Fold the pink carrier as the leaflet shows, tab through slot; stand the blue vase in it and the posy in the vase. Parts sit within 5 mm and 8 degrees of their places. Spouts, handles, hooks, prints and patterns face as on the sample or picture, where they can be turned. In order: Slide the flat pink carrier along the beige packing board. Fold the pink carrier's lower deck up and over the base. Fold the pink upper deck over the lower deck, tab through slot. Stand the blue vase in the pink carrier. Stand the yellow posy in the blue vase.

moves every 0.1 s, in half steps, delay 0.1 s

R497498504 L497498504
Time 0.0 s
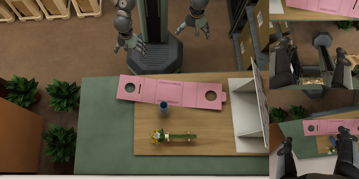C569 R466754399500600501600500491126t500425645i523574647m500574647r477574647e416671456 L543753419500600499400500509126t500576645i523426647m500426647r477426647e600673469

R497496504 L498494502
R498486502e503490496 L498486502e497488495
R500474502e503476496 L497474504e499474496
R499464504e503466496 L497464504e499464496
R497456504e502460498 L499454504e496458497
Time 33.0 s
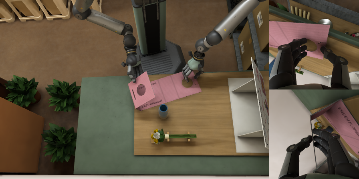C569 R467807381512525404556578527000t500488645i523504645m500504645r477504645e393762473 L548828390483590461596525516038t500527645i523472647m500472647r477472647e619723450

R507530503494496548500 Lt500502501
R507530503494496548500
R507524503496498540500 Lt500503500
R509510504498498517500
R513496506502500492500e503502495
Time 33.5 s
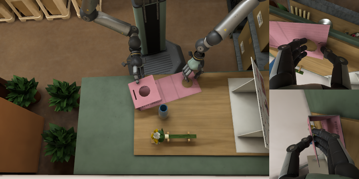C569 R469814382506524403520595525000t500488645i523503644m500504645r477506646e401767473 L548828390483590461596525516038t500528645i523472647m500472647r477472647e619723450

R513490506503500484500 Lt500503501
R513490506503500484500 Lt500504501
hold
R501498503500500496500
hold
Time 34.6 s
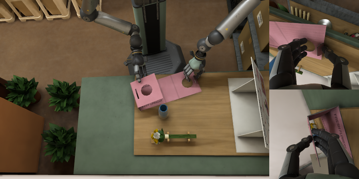C569 R472812383508525403530592526000t500488645i523502644m500504645r477506646e402767473 L551828391481590462595526516042t500532646i523472647m500472647r477472647e620722451

R499500502 L520480514512492512500t500498499
L502494528515490510500t500497499
L490504535516488508500
L487508536516486508500
L485512540516486508500
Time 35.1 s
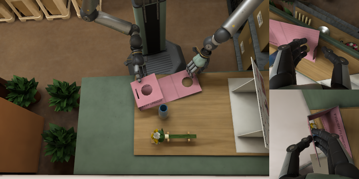C569 R472812383508525403530592526000t500488645i523502644m500504645r477506646e402767473 L553826397475592471590533528041t500530645i523472647m500472647r477472647e624719455

L487512536516488508500
L491508522510492503500
hold
L497498501500500500500
hold
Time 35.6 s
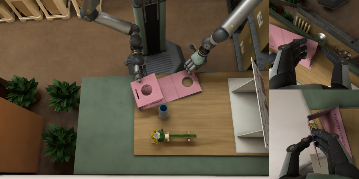C569 R472812383508525403530592526000t500488645i523502644m500504645r477506646e402767473 L551828402473594478586534538040t500530645i523472647m500472647r477472647e624721456

L497500501
L488504501
L479508501
L480506499e488504483
L487502498498500504500t500497500i500502500m500502500r500502500
L494496499490500515500t500494500i500505500m500505500r500505500
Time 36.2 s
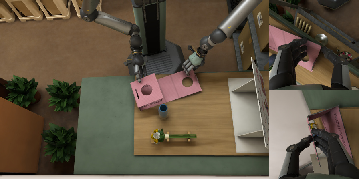C569 R472812383508525403530592526000t500488645i523502644m500504645r477506646e402767473 L548829402473594478586534538040t500530645i523472647m500472647r477472647e622722454

L500496504483500525500t500499500m500505500r500505500
L505496507479500530500i500505500m500505500r500505500
L504496506479502530500i500505500m500505500r500505500
L496496503482502520500i500505500m500505500r500505500
L488494501483502512500i500505500m500505500r500505500
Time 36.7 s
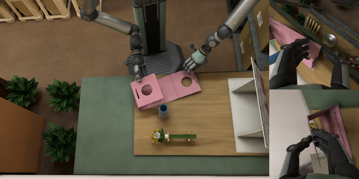C569 R472812383508525403530592526000t500488645i523502644m500504645r477506646e402767473 L548828403454582466577556531033t500528645i523478647m500478647r477478647e628724466

L488488501484502510500i500505500m500505500r500505500
L490482502486502511500i500505500m500505500r500505500
L496482503489502510500i500505500m500505500r500505500
L499484502494500508500i500505500m500505500r500505500
R496500500 L501486503499500506500i500505500m500505500r500505500
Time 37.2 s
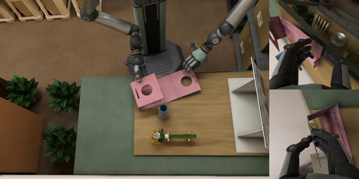C569 R472812383508525403530592526000t500488645i523502644m500504645r477506646e402767473 L546825402445571456571567521026t500529645i523485647m500485647r477485647e630725472

R492500498 L501486503499500506500i500505500m500506500r500506500
R489500499 L502486501497500505500i500505500m500506500r500506500
R489500499 L499482502498500504500i500505500m500506500r500506500
L489462499i500505500m500505500r500505500
L478440496t500495499i500501499m500502499r500502499e511472496
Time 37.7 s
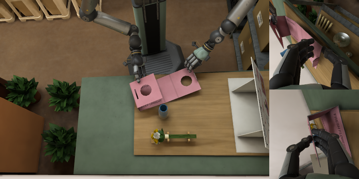C569 R471812382508525403530592526000t500488645i523502644m500504645r477506646e400767473 L546821403442568455567571520018t500529645i523492647m500493647r477493647e631723475

L472434493t500491498i500502498m500503498r500503498
Rt500508497i500495498r500495498 L468438493501500498500t500487497i500503498m500504498r500504498
R502502501500500504500 L462440491502500496500m500503498r500503498
R504504502500500509500 L459440489501500494500t500492498i500504499m500503499r500503499
R507506503498500513500 L455442487501500494500t500494498i500504499m500503499r500503499
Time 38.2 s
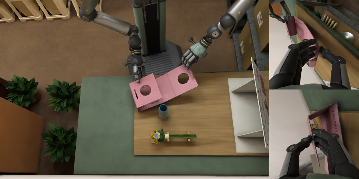C569 R471812382508525403529592526000t500488645i523503645m500504645r477506646e401767473 L539805401442569456568570521003t500519643i523496645m500498645r477498645e633717473

R509508504497500516500 L452448488503500493500r500503500
R509508504496500518500 L447452486503500495500i500503500m500504499
R509508504498500519500 L443456484501502494500t500496499m500504499r500503499e476490440
R509508504498498519500 L441460485501502494500t500495499m500504499e470490434
R509508504497498516500 L445464485503500495500m500504499e470492439
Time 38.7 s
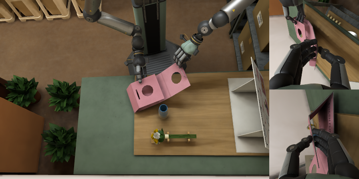C569 R473815383504523403514596524000t500488645i523503645m500504645r477505646e406769473 L526791397446573457572566521000t500517643i523500645m500500645r477501645e629715461

R505504504497500510500i500493496m500495498r500497499 L468480493e480496464
Lr500502500
L498498504t500496499
Li500502499m500505498r500503499
L503504504
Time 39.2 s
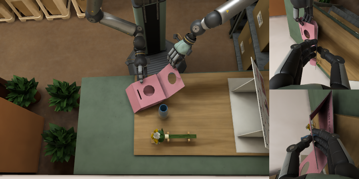C569 R474816383503522403507597522000t500488645i523503645m500504645r477505646e409770473 L519787394448574458574564522000t500516643i523500645m500500646r477501645e625714453

R497498501497500501500 L516520508499498502500
R497496501495500502500 L529534514t500495499
R498496504495500502500 L534540517498498504500i500502500
R498496504495500502500 L536540517496496503500
R499496502495500502500 L536540517r500503499
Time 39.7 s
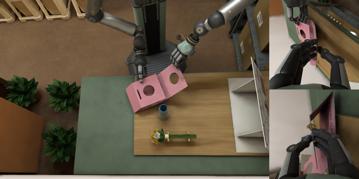C569 R474816383503520402506598520000t500488645i523503645m500504645r477505646e409770473 L524793397448573457572565523000t500517643i523500645m500500646r477501645e628716459

R497494501495500502500e508504511 L534540517499498502500t500496499m500504499r500502500
R496494500492500503500e510504516 L536536513498498504500
R496496500490500502500 L541534511497498505500
R496494498489500504500r500499500 L544530510497500505500m500505498
R498494499491500505500 L547530509497502505500
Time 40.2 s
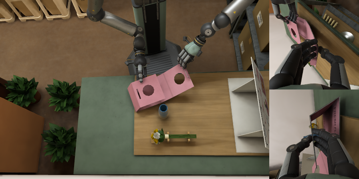C569 R474814383503513401504599513000t500488645i523503645m500504645r477505646e411771475 L534804400446571454570568523000t500518644i523500646m500500646r477502646e632718470

R496498498491498505500e510504507 L548528506497504505500
R495502497490498506500 L548526507498504504500
R492506498494498508500e510504511 L548526506498502504500t500493498i500503499r500502499
R494508499496498509500m500496498r500497499e508502511 L547524505499502502500t500492497i500504499
R493516501496498509500 L551522505500504500500t500491496i500505498r500503498
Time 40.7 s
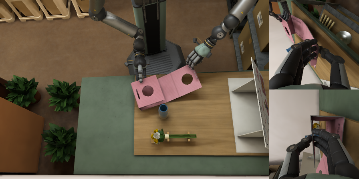C569 R473814382504505400499600505000t500488645i523503644m500504645r477505646e413772477 L548812402441567455567572520000t500518645i523500646m500500646r477502646e634718477

R492518498497498507500 L547518503500504500500t500490496m500506497r500503499e505490504
R494512499 L528512502r500502499
R496504500501500503500
hold
hold
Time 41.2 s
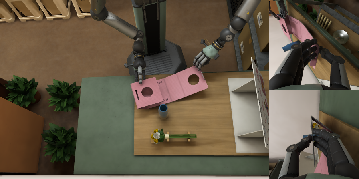C569 R472818382504504400494600503000t500487645i523503644m500504645r477504646e415772478 L557816402440567456566572519000t500518645i523499646m500500646r477503645e635716479

R501490503507500481500 L497492501
R504480502512500461500 L496488500
R503474504515500456500 L494486499
R501474503515498456500 L493488501i500506497r500501500
R499472502514498453500 L496488500
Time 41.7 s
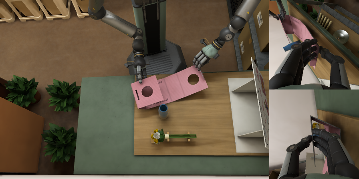C569 R473815382505510401516598511000t500487645i523503644m500504645r477504646e411771479 L556814402440567456566572519000t500518645i523500646m500500646r477503645e635716479

R497472501511500454500 L496488500
R493476501513500455500 L494486499499502497500
R489480499513500455500 L491486500
R486484498510500460500 L489482499
R487486500508500466500 L485474499502500496500
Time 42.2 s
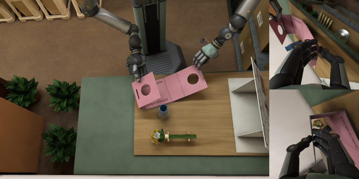C569 R472808382512519402555580522000t500487645i523503644m500504645r477504646e402767481 L555811402440567456567572518000t500518644i523500646m500501646r477503646e636715479

R491490500505498480500 L475458497502500492500
L464444492503500490500
L456440490505500485500
R499500502500500500500i500495497m500497498r500496497 L450442489507502481500
L446444487507502477500e480480426
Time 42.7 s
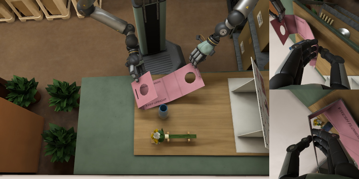C569 R471807381516521403567570526000t500487645i523502644m500504645r477505647e397764481 L548800400446573458573566520000t500518644i523501645m500501646r477502646e636711476

L444450486508500475500e472480411
Ri500497499r500494498 L438452486509500473500e455476390
L434460484509500471500
L433464483508500470500
L431466482508500470500i500502499m500506497r500501500
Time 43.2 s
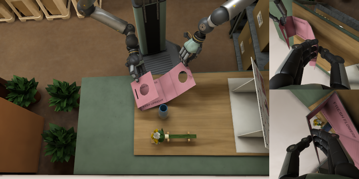C569 R471807381515521403567570526000t500487645i523501643m500504645r477507647e397765481 L533787396464586463586546523000t500518644i523502645m500501646r477502646e626705451

Rr500492497 L428472483509500471500
L428482483509500473500
L426486484507500477500e369456412
L424488483508498479500e365440426
Re501500498 L426496484507498481500e367436445
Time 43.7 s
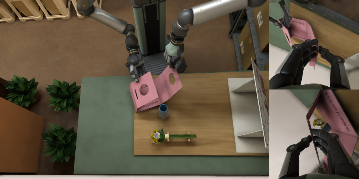C569 R470807381516521403567570526000t500487645i523501643m500504645r477507647e397765481 L515780390486594469594522525000t500517644i523502645m500501646r477502646e595695421

L427502485505500485500e372440462
L430508484504500487500e381458476
L436512485503500490500e402486486
L462508491
Lr500503498
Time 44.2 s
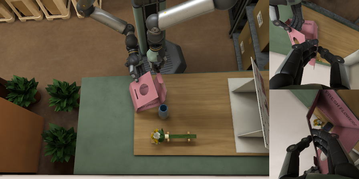C569 R470807381516521403567570526000t500487645i523501643m500504645r477506647e397764481 L495781385500596473596507526000t500516644i523502645m500501646r477501647e562683412

L504506502502500501500
hold
hold
hold
R505494503i500498499r500492496 L505500503
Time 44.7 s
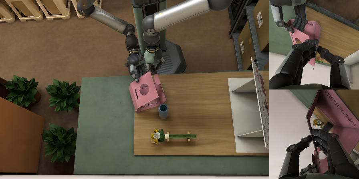C569 R470807381516521403567570526000t500487645i523501643m500504645r477506647e397764481 L494781385501596473596506526000t500516643i523503645m500501646r477500646e559683411

R509490504 L507496503m500507496r500505498
R518488509 L507494503
R525490512497502501500 L506494505
R529492514 L499498506
R529492514496502503500 L492502507500498500500
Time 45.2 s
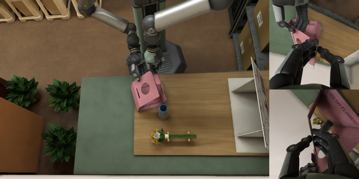C569 R473805382515520403567570525000t500487645i523502644m500504645r477505646e400766482 L494781385501596473596506526000t500516643i523503645m500501646r477500647e560682411

R517496510
R506498505 L496502503
Ri500495498m500497499r500495498
hold
hold
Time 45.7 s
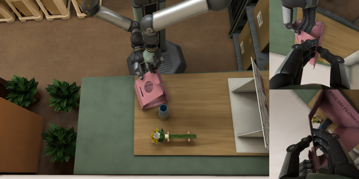C569 R477804384514519403567571523000t500487645i523502644m500504645r477505646e404767483 L493781386501596473596506527000t500516643i523503645m500501646r477500647e558683411

Li500501500m500508496r500506497
hold
R503496504
hold
R503498504
hold
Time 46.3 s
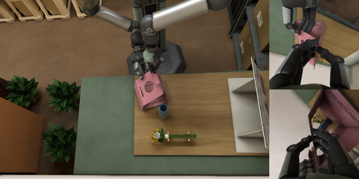C569 R477804384514519403567571523000t500487645i523502644m500504645r477505646e404767483 L493781386501596473596506527000t500516643i523503645m500501646r477500647e558683411

hold
R489502499501498503500 L486502498501498498500
R478506496501498507500 L470506492501496494500
R470508492500498509500 L462510491503496490500
R470508492499498511500 L463514489503498488500
R474510494498498514500 L469516492503500488500
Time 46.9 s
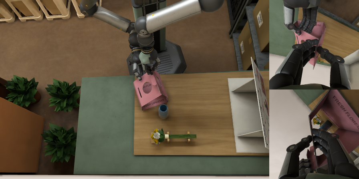C569 R474805383514520403563574525000t500487645i523502644m500504645r477505646e400766482 L488782384506597475596502528000t500516643i523503645m500501646r477499647e549684411

R478512496497498521500 L475514492503500490500
R489516499495498529500 L487510498t500493498i500499500r500508496
R501520503496496536500 L499504502
R511520505494496539500
R516518508494498539500 Lt500494499i500502499r500508497
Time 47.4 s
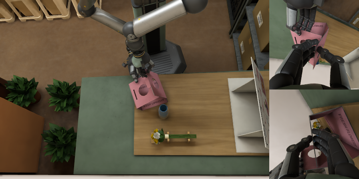C569 R469810381512520403544586524000t500487645i523502645m500504645r477504646e399766480 L481785382513596477596494528000t500516643i523502645m500500646r477498647e538686413

R518518509494498539500
R521518508497498539500
R524516509499498535500
R526516510499500530500
R519510507498500519500
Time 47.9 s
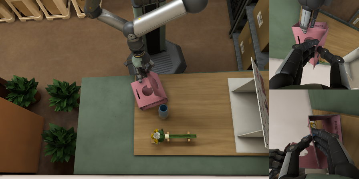C569 R474815383507520402511597521000t500487645i523502644m500504645r477505646e408769480 L481784383513596477596494528000t500516644i523503645m500500646r477498647e538686413

hold
Lt500494498i500501500m500509495r500509496
L504502502500498500500
hold
L501498503500500500500
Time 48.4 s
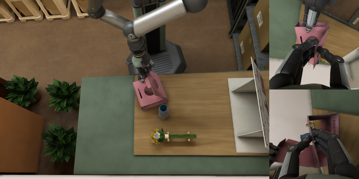C569 R476816384505519402502598520000t500487645i523502644m500504645r477505646e411771480 L481784383513596477596494528000t500516644i523503645m500500646r477499647e537686413

hold
hold
L504500502
L501498503500500500500
hold
hold
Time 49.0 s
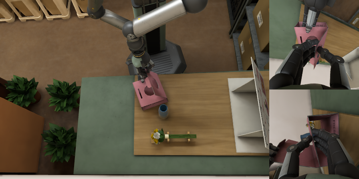C569 R476816384505519402503598520000t500487645i523502644m500504645r477505646e411771480 L481784383513596477596494528000t500516644i523503645m500500646r477499647e537686413

Li500499500m500509495
hold
Lt500497499i500500501m500505498r500504498
Lt500501500i500501500m500501500r500501500
Li500500499m500499500r500499500
Li500499500
Lt500501500i500498500m500499500r500499500
Li500498500m500498499r500499499
Lt500506500i500494500m500495499r500495499
Lt500512501i500487501m500488500r500488500
Lt500517501i500482501m500482501r500482500
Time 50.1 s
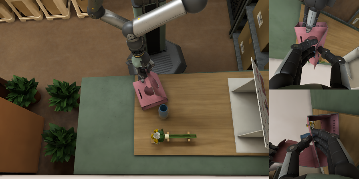C569 R476816384506519402503598520000t500487645i523502644m500504645r477505646e411771480 L481784383513596477596494528006t500520644i523499645m500496646r477496647e537686413

Lt500521500i500478501m500481501r500482500
Lt500522500i500480501m500483501r500483500
Lt500523499i500483501m500484500r500485500
Lt500522498i500485500m500486500r500486500
Lt500520497i500487500m500487500r500487500
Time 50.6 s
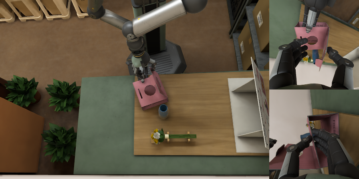C569 R476816384506519402503598520000t500487645i523502644m500504645r477505646e411771480 L481784383513596477596494528059t500548644i523472647m500471647r477471647e537686413

Lt500518497i500487500m500488500r500488500
hold
L504500502497498505500t500506500i500495500
L506500501496498513500t500500501
L506498501494498517500t500495502
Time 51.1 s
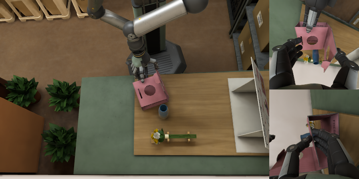C569 R476816384506519402503598520000t500487645i523502644m500504645r477505646e411771480 L481784382511596476596497529093t500568642i523457647m500458647r477458647e538686413

L504496502494498517500t500492502
L499498502495498520500t500490502
L495502502493498523500t500490502
L491506500491500527500t500490502
L491508500491500529500t500491502
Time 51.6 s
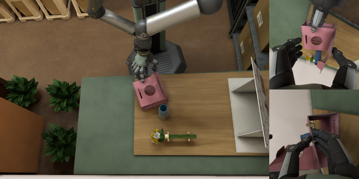C569 R476816384505519402503598520000t500487645i523502644m500504645r477505646e411771480 L480785382493595470594516530083t500558644i523457647m500458647r477457647e551688411

L493508501491500527500t500493501
L493508501491500527500
L491508500491500527500e556522507
L490508502491500527500
L490508502491500527500t500501500
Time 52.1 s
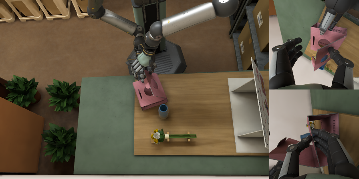C569 R476816384505519402502598520000t500487645i523502644m500504645r477505646e411770480 L477787381470588463587541528075t500550645i523457647m500458647r477457647e567694412

L492510503491500527500t500502500
L493510501491500527500t500503500
L492510503492500525500t500504500
L495508502493500519500t500504500
Lt500504500
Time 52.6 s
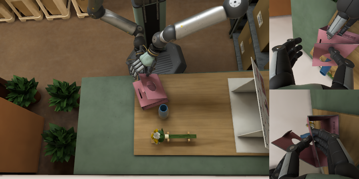C569 R476817384505520402502598520000t500487645i523502644m500504645r477506646e411770480 L475789381451576457575562524077t500552645i523457647m500458647r477457647e580704416

hold
Lt500503500
hold
R505496504 L511506501t500503499
R511496505 L527518495499500502500t500502499
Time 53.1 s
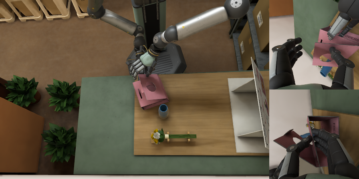C569 R476816384505519402503598520000t500487645i523502644m500504645r477506646e411770480 L475789381450575456574563523080t500555645i523457647m500458647r477457647e582706417

R515496505 L540524490e530506512
L545526489e531504513
R505496504 L548528492e532508516
L550530497e538508518
L555532502
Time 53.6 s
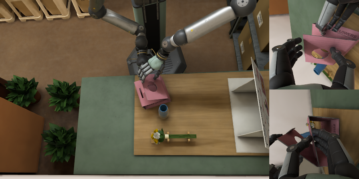C569 R478816384505520402503598520000t500488645i523502644m500504645r477506646e413771480 L486796378450574456573564524081t500556644i523457647m500458647r477457647e589707420

L556532503
L557538501t500492501i500500499
Ri500492496m500498499r500497498 L561544498t500490501i500501501
L555544487i500500501
L541532471t500494500e509508509
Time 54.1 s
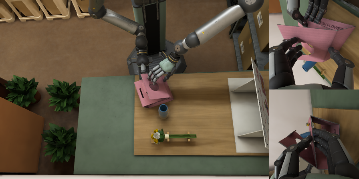C569 R478816384505520402503598520000t500488645i523504645m500504645r477504645e413771480 L501805378449574456573564524074t500549645i523445646m500458647r477457647e599710426

R499498502 L527524462e495502497
L512518457t500502500
L504516464500500500500t500498500i500503500m500502500r500504500
L503516479t500494500i500505501m500505500r500508500
L503512493t500491499i500506500m500506499r500511499
